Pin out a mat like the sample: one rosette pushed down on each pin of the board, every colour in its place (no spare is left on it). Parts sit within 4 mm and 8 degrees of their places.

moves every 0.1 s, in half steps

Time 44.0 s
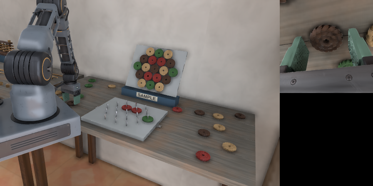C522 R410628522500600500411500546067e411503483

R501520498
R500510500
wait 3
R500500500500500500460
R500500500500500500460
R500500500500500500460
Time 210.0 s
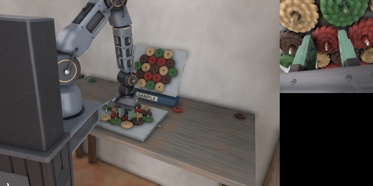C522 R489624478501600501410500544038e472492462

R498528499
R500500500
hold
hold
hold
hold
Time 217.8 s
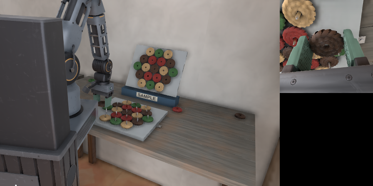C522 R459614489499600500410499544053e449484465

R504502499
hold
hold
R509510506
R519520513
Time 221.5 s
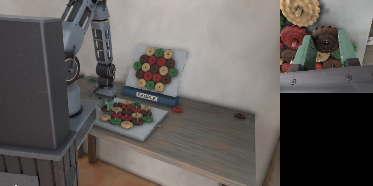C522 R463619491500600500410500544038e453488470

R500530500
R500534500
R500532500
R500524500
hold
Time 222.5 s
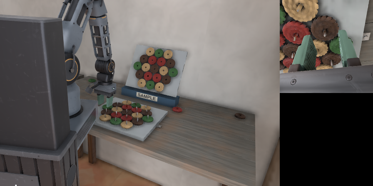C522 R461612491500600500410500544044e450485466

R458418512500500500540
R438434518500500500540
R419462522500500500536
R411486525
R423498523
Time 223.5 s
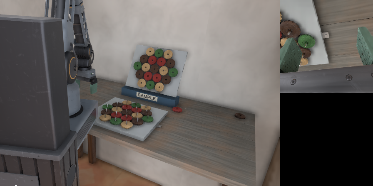C522 R436600498500600500410500544094e433477455

hold
hold
hold
hold
hold
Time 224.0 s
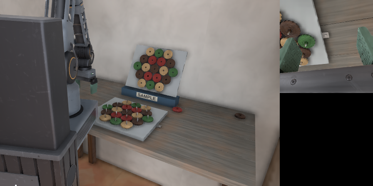C522 R436600498500600500410500544094e433477455

hold
hold
hold
hold
hold
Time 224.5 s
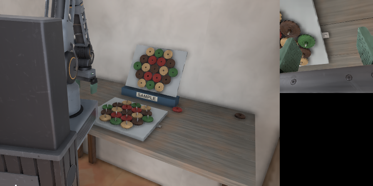C522 R436600498500600500410500544094e433477455

done
